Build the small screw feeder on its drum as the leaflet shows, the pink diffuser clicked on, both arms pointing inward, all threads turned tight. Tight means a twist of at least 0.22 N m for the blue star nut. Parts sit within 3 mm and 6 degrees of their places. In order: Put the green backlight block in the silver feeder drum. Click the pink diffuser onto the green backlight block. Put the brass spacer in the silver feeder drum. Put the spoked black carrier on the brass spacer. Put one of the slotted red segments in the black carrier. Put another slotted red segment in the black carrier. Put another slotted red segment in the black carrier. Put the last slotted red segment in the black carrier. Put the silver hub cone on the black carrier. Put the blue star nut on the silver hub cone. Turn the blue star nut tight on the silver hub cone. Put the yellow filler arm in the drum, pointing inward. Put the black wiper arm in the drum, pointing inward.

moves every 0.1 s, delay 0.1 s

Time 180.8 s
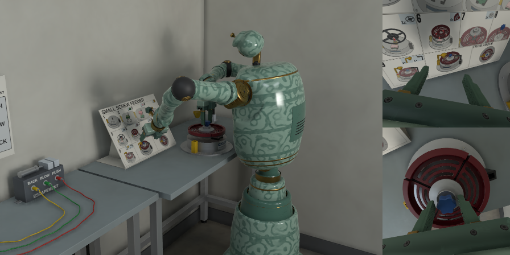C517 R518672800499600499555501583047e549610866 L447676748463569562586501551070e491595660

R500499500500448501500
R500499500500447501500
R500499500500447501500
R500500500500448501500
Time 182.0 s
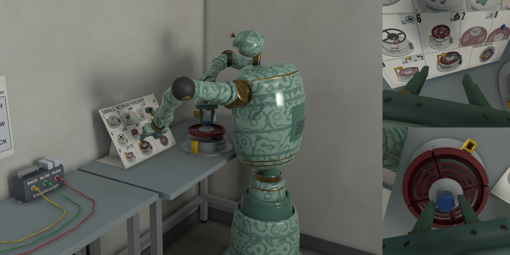C517 R518671800499600499403499475047e550595862 L447676748463569562586501551070e491595660

R500500500500447500500
R500499500500447500500
R500499500500447501500
R501499500500457501500
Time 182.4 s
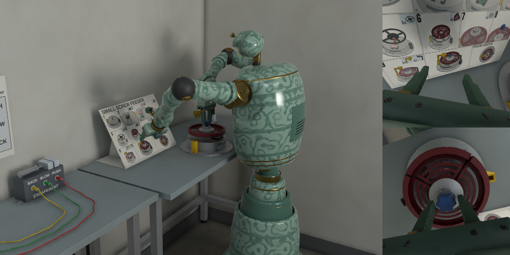C517 R518671800500600498451498413047e550592861 L447676748463569562586501551070e491595660

R501500500501479500500
R500500500501495500500
hold
R501500500500500500460
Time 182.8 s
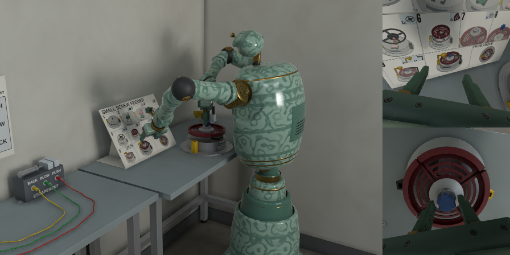C517 R518671800499600499478499402047e550590860 L447676748463569562586501551070e491595660

R501500500500500500460
R501500501500500500467
hold
R501500500500511500500
R501500500500532499500
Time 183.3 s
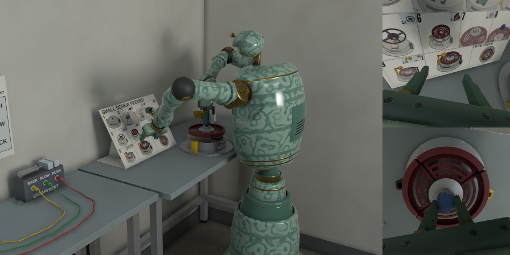C517 R518671800499600499479499402033e550590860 L447676748463569562586501551070e491595660

R501500500500547499500
R501500500500552499500
R501500500499552499500
R501500500499552499500
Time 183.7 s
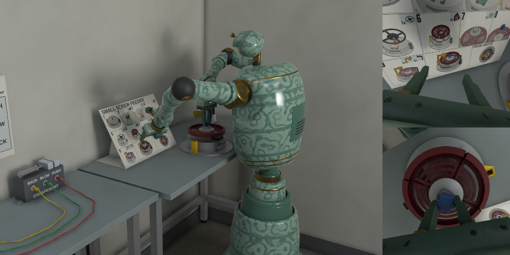C517 R518672800499600499426499433033e550592861 L447676748463569562586501550070e491595660

R500500499499553499500
R500500499499553499500
R500500499499553499500
R499500499499553499500
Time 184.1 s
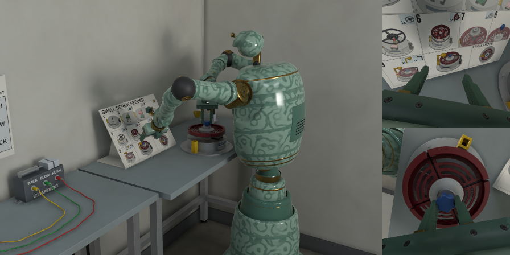C517 R518672800499600499400499506033e550595862 L447676748463569562586501550070e491595660

R499500499499552499500e500514505
R499500499499552499500
R498500499499553499500
R498500499499553499500
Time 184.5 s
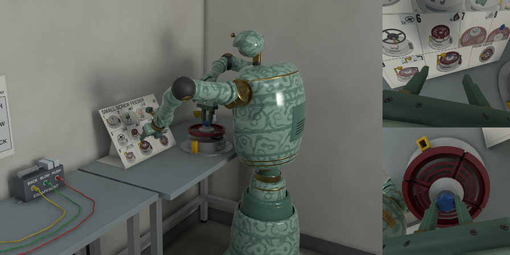C517 R519672800499600500435500576033e549600864 L447676748463569562586501550070e491595660

R498500500499553500500
R498500500499553500500
R498500500499553500500
R497500501499553500500
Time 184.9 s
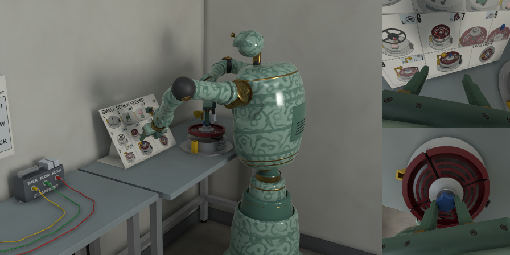C517 R519672800499600500509500600033e549605865 L447676748463569562586501551070e491595660

R498500501499553500500
R498500501499553500500
R498500502499553500500
R498500502499553500500
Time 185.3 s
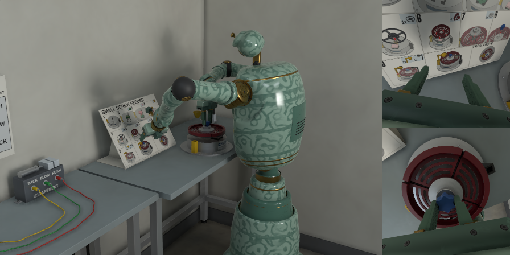C517 R519672799500600500578500562033e549611865 L447676748463569562586501551070e491595660

R498500502499553500500
R499500502499553500500
R499500502499553500500
R500500502499553500500
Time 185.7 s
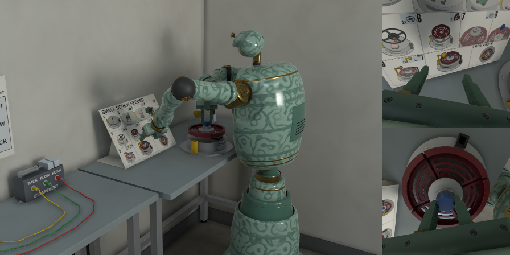C517 R518672799500600499599500487033e549618865 L447676748463569562586501551070e491595660

R500500502499543500500
R500500502500522500500
hold
hold
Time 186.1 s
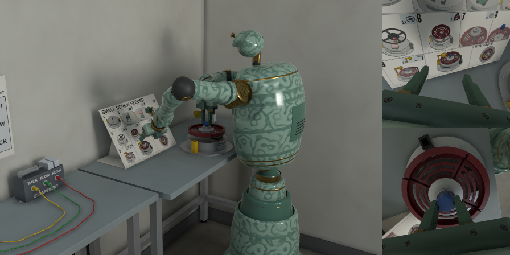C517 R518672799499600499575500434033e550623865 L447676748463569562586501550070e491595660

R500500500500500500500
hold
hold
hold
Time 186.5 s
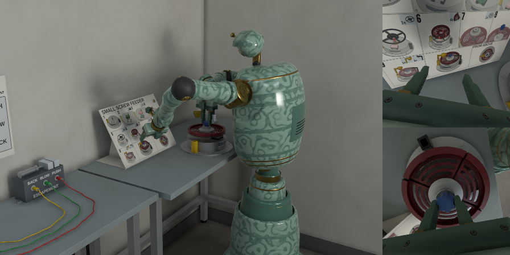C517 R518672799499600499574500433033e549623865 L447676748463569562586501550070e491595660

R500500500500500500500
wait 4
R500500500500500500514
hold
hold
hold
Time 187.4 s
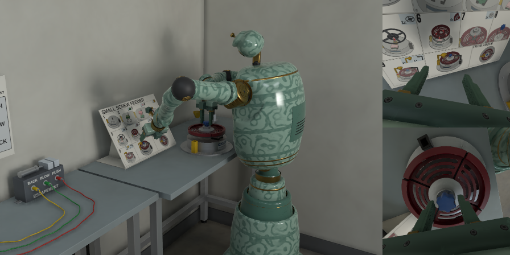C517 R518672799499600499574500433047e549623865 L447676748463569562586501551070e491595660

R501499500500488500500
R501499501500467500500
R501499502500453500500
R501500501500449501500
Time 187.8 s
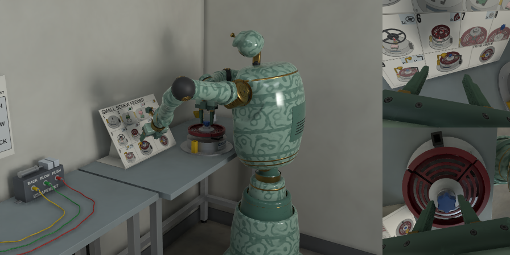C517 R518672800499600499592500461047e549621865 L447676748463569562586501550070e491595660

R501500500500448501500
R501499500500448500500
R500499500500449500500
R500500500500449501500
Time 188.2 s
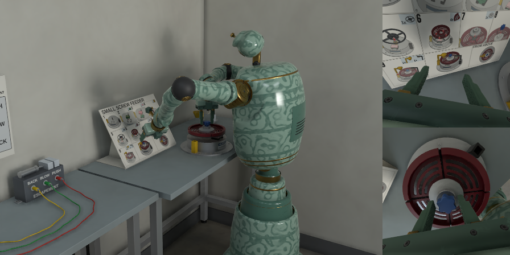C517 R518672800500600499593501538047e549614866 L447676748463569562586501550070e491595660

R501499500500449501500
R501499500500449501500
R500500500500449500500
R500499500500448500500
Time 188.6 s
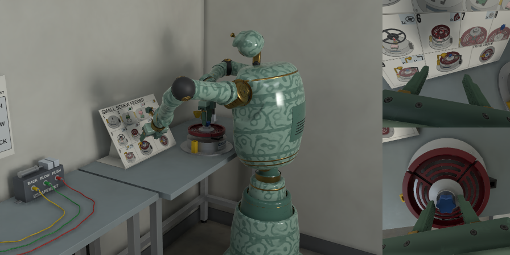C517 R518672800499600499539501592047e549608865 L447676748463569562586501550070e491595660

R500499500500448501500
R501499500500449501500
R501499500500449501500
R500500500500448501500
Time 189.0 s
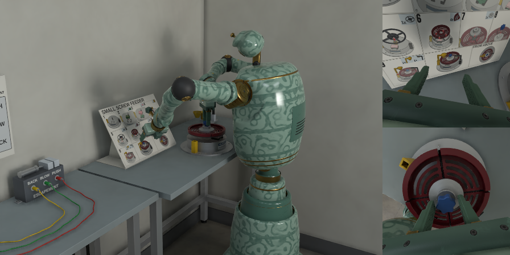C517 R518672800499600499463501593047e549602864 L447676748463569562586501551070e491595660

R500500500500460500500
R500499500500482500500
R501499500500496500500
hold
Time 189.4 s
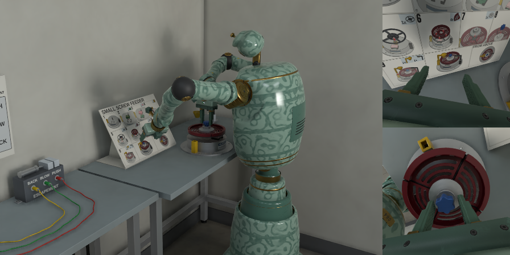C517 R518672800499600499425500566047e549599863 L447676748463569562586501551070e491595660

R500500500500500500460
R500500500500500500460
R499500500500500501466
hold
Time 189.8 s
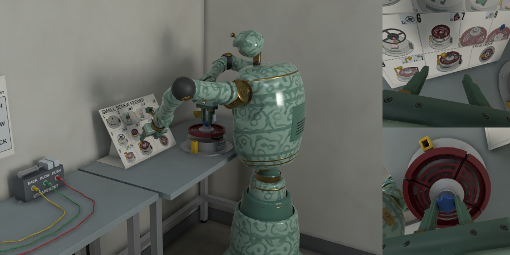C517 R518672800500600499425501566033e549599863 L447676748463569562586501550070e491595660

R499500500500512500500
R499500500500533500500
R499500501500547500500
R499500501500551500500
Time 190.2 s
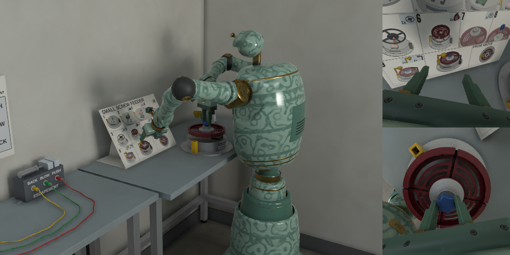C517 R518672800499600499449501586033e549600864 L447676748463569562586501550070e491595660

R499500501500552499500
R499500500500553499500
R499500500500546499500
R499500501499531500500
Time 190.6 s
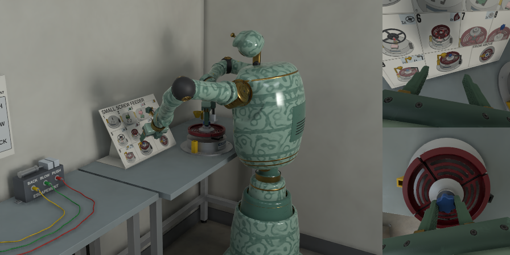C517 R518672800499600499523501597033e549605865 L447676748463569562586501550070e491595660

R500500500500496500500
hold
hold
hold
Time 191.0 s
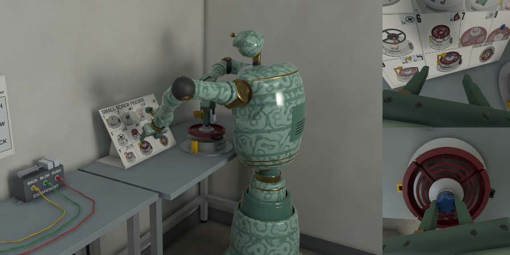C517 R518672800499600499526501597033e549605865 L447676748463569562586501550070e491595660

R500500500500499500500
R500500500500500500500
R500500500500506500500
R500500500500513500500
R500500500500518500500
R500500500500518500500
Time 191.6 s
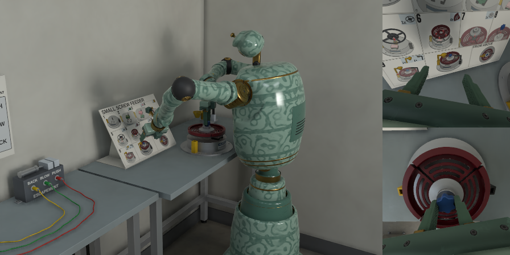C517 R518672800499600499537501593033e549606865 L447676748463569562586501551070e491595660

R500500500500512500500
R500500500500506500500
hold
hold
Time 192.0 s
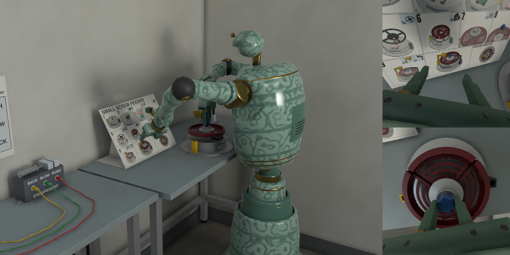C517 R518672800499600499549501587033e549607865 L447676748463569562586501551070e491595660

R500500500500501500515
hold
hold
R501499500500501500500
R501493500
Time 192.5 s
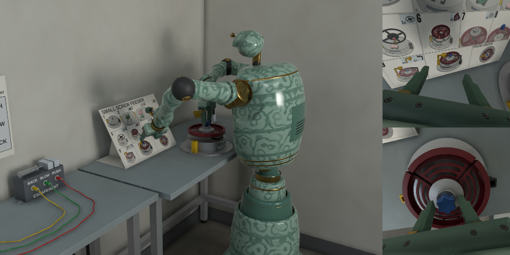C517 R518672800499600499550501587048e549607865 L447676748463569562586501550070e491595660

R500481502500499500500
R500476510500495500500
R500482523500489500500
R499491534500484500500
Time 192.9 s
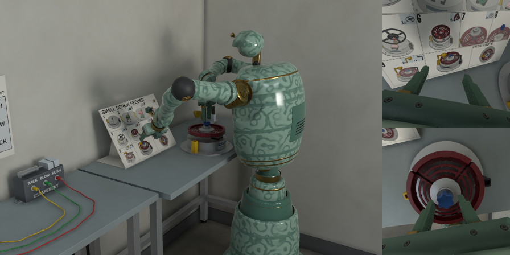C517 R518665802499600499547501588048e551603866 L447676748463569562586501550070e491595660

R499499539500482500500
R499504539500482500478
R499505539500481500500
R498505539500481500500
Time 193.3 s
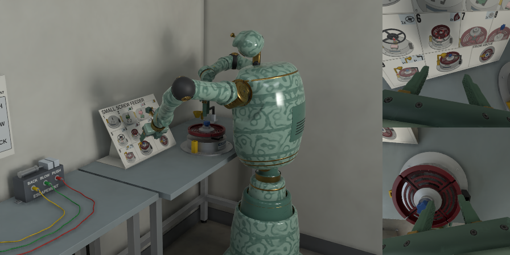C517 R518664818499600499523501597040e561600876 L447676748463569562586501550070e491595660

R499505539501482500500
R499505538501482500500
R499505538501481500500
R499505539500481500500
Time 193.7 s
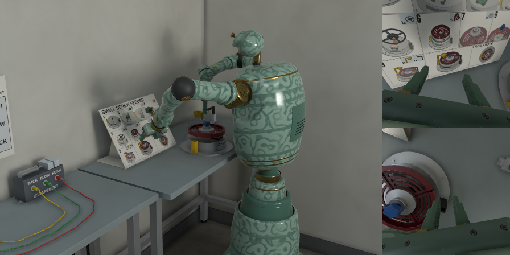C517 R517667835500600499495501600026e571600882 L447676748463569562586501550070e491595660

R498505539500482500500
R499505539501482500500
R499505539501481500500
R499505538500481500500
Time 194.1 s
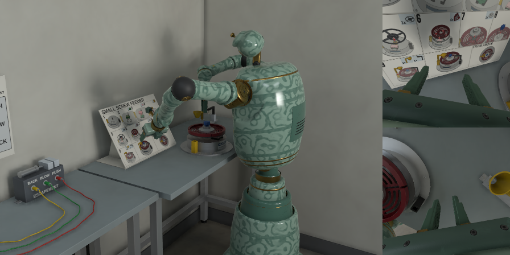C517 R516669852500600499467501594026e579600886 L447676748463569562586501550070e491595660

R498504538500481500500
R499504539501481501500
R499505539501481501500
R499505539501482500500
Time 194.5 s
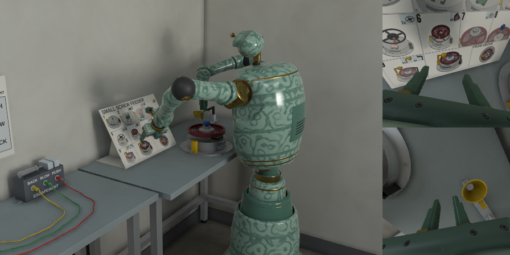C517 R516671869500600499441501581026e584600888 L447676748463569562586501550070e491595660

R498505538500482500500
R498505535500483500500
R499504530501485500500
R500502521501490500500
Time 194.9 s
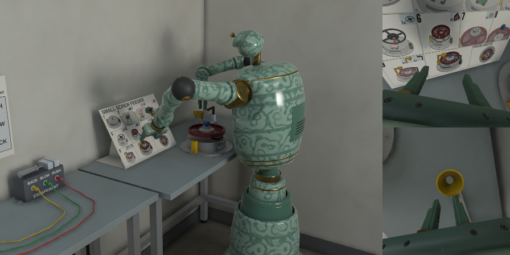C517 R515674886500600499422501562026e585602889 L447676748463569562586501551070e491595660

R500501509
R500500502500499501500
hold
hold
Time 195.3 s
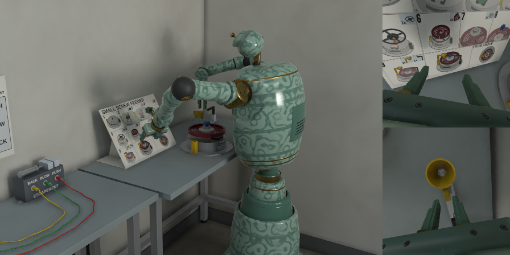C517 R515675891500600499416500555026e585603889 L447676748463569562586501550070e491595660

R499511500501498499500
R498522501502497499500
R498525501
R500521500
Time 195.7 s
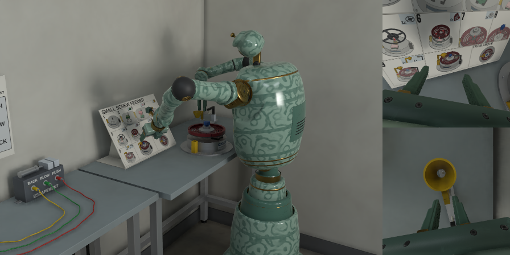C517 R514679892501600501415500552026e584605889 L447676748463569562586501551070e491595660

R501512500
hold
hold
R501499499500500500474
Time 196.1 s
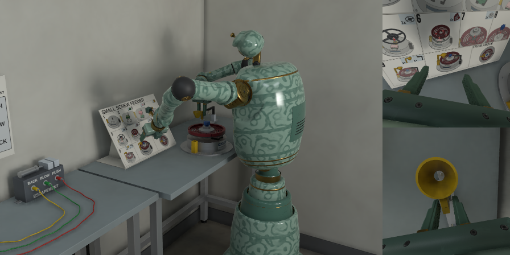C517 R514685892501600501415500552026e583608889 L447676748463569562586501550070e491595660

hold
hold
hold
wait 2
R500487500
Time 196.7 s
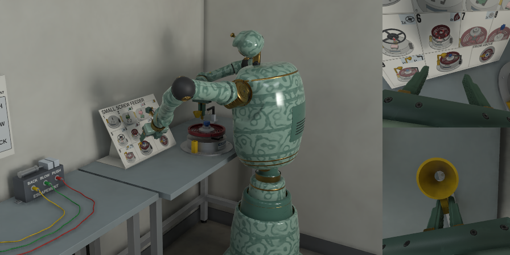C517 R514685892501600501415500552012e583608889 L447676748463569562586501551070e491595660

R500472500
R499460497500502500500
R497456493501506500500
R494466484500511500500
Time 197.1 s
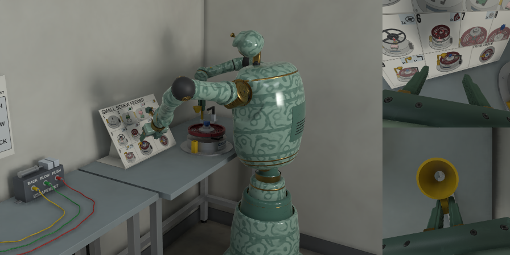C517 R514675891501600501415500553012e584603889 L447676748463569562586501550070e491595660

R492481478500516500500
R490492476500518500500
R490496476500518500500
R491497476500518500500
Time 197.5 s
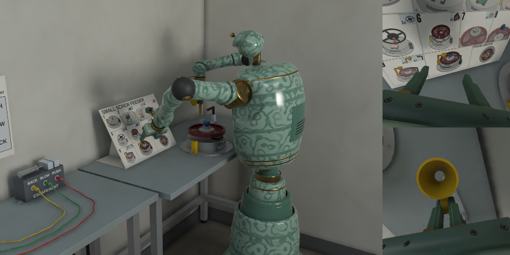C517 R510665883501600502429499570012e581598887 L447676748463569562586501551070e491595660

R491497476500518500500
R491497476499518500500
R491497476499518501500
R490496476500518501500
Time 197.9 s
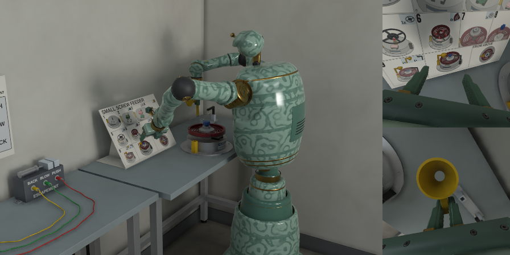C517 R506664873501600501451500587012e576598884 L447676748463569562586501551070e491595660

R490496476500518500500
R491497476500517500500
R491497476500518500500
R491497476500518500500e486497490
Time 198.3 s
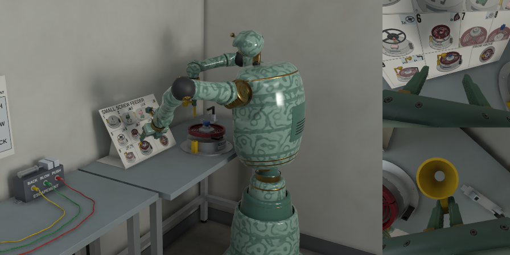C517 R502663862501600501477500597012e570598881 L447676748463569562586501551070e491595660

R490497476500518500500
R490496476500518501500
R491497476500518501500
R491497476500518500500
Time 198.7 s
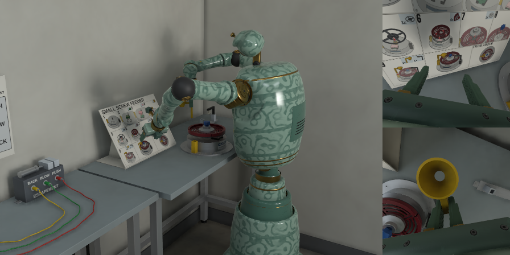C517 R497662851501600500505500600012e564597877 L447676748463569562586501551070e491595660

R491497476500518500500
R491497476500518501500
R492497476500518501500
R493496476500518500500
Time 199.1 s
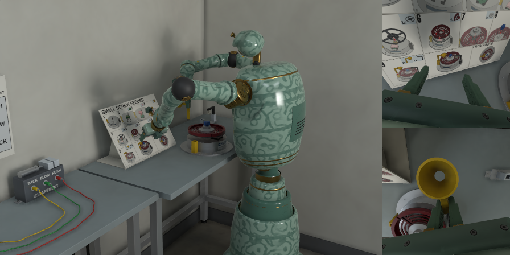C517 R493660841501600500532499595012e558597872 L447676748463569562586501551070e491595660

R494496476500518500500
R496497476500518500500
R498497476500518501500
R499497476500518501500
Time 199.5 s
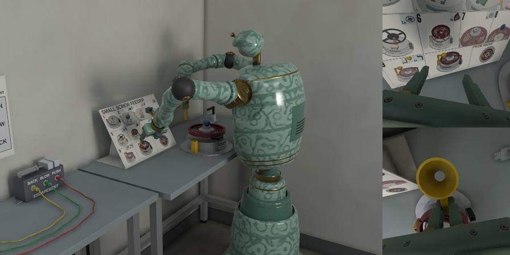C517 R490659830501600500557499582012e552598866 L447676748463569562586501551070e491595660

R500498476500518500500
R502498475500518500500
R504497475500518500500
R505497476500518500500
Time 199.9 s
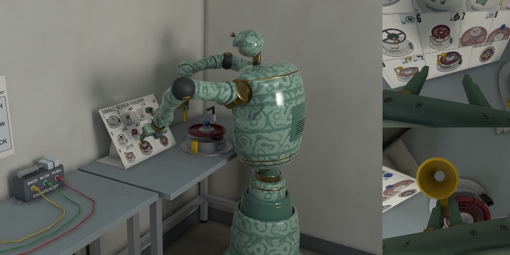C517 R490658820500600500577500563012e548598862 L447676748463569562586501551070e491595660

R506498476500518500500
R507498475500518500500
R508497475500518500500
R508497475500518500500
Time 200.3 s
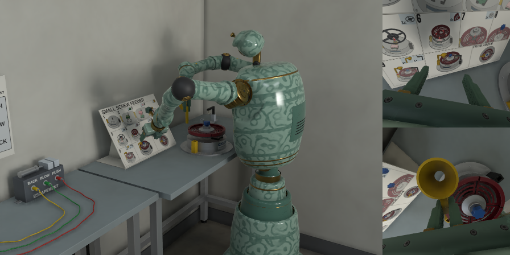C517 R492658809500600500592500540012e545599858 L447676748463569562586501550070e491595660

R508498475500518500500
R507498475500518500500
R507498475500518500500
R507498476500518500500
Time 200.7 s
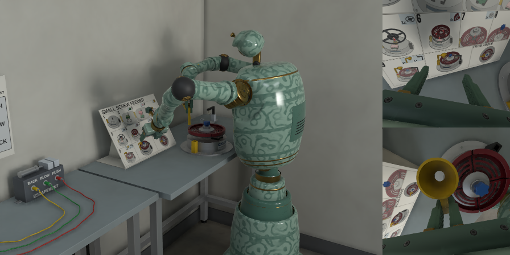C517 R495657798500600500599500513012e542600853 L447676748463569562586501551070e491595660

R508498476500518500500
R508498475500518500500
R507498475500518500500
R507500476500518500500
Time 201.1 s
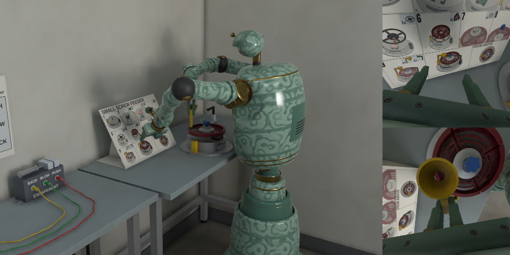C517 R498656787500600500599500485012e539601847 L447676748463569562586501551070e491595660

R507503477500518500500
R507511479500517500500
R506519482500516500500
R503524489500512500500
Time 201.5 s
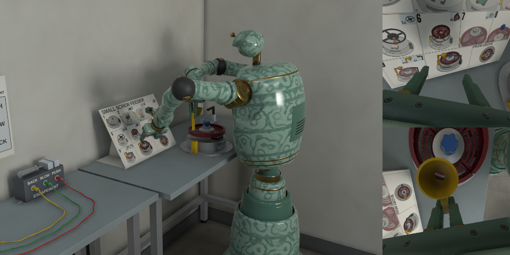C517 R501658777501600500591499459012e536604840 L447676748463569562586501551070e491595660

R502524496500508500500
R501515500
R501504500
hold
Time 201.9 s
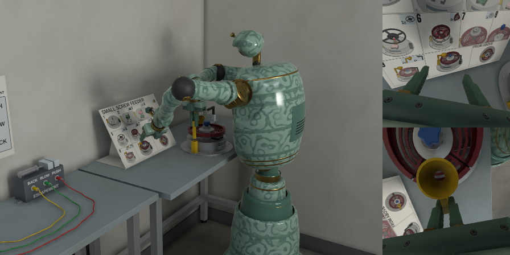C517 R502667774501600500585499447012e535610838 L447676748463569562586501551070e491595660

hold
R501500500500500501500
R501502501
R501504501
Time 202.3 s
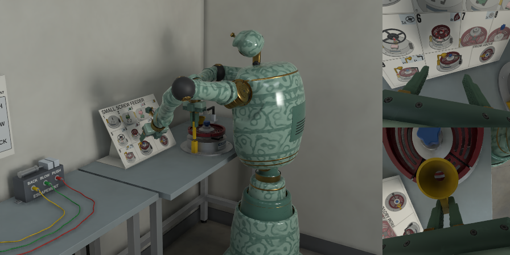C517 R502668774500600500585500447012e535611838 L447676748463569562586501550070e491595660

R501505500
R501505500
R501505500
R501505500
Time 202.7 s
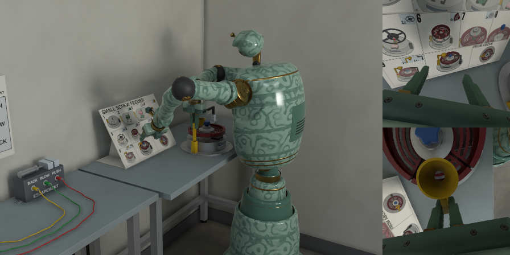C517 R502670774500600500585500447012e535612839 L447676748463569562586501551070e491595660

R501504500
R501504500
R500505500
R500505500
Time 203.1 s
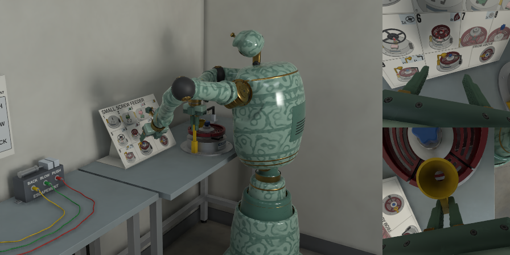C517 R502672774500600500585500447012e535613839 L447676748463569562586501550070e491595660

R501504500
R501504500
R500505500
R500505500
